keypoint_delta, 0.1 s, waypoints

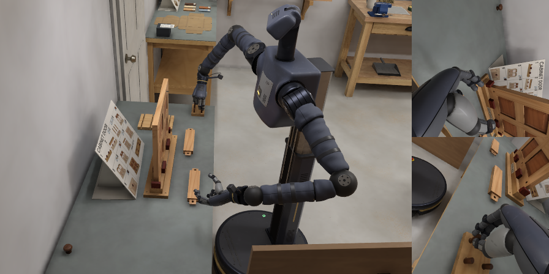R 34 1216 2079, 0 100 0, -18 0 -98, 0, tips 15 41 124, 24 57 126, 6 51 125, -10 41 58, -21 40 53. L 44 1056 1214, -54 -4 84, 58 -74 34, 67, tips 15 -6 124, 24 -88 126, 6 -88 126, -10 -40 66, -22 -39 59. Base. Camera 1268, 3 56 82, 100 -5 0

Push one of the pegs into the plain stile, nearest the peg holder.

R500490500500499499500499499t501510496i498492497m500498499r500501499l500500499 L500500500503497501498504498t500501500m500499500r500499499l501500499 B500500500
